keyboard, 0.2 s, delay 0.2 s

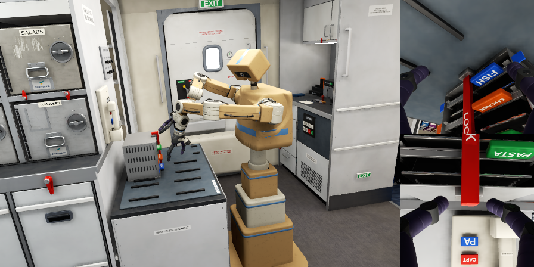R -272 453 1576, -81 56 -16, 18 -2 -98, 43, tips 0 -30 146, 0 30 146. L -188 582 1480, -24 95 19, -63 -1 -78, 91, tips 0 54 146, 0 -54 147. Base. Camera 713, -2 30 95, 100 8 0

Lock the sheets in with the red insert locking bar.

R> d21 f11 w26 x1 L> d16 r11 s15 x1
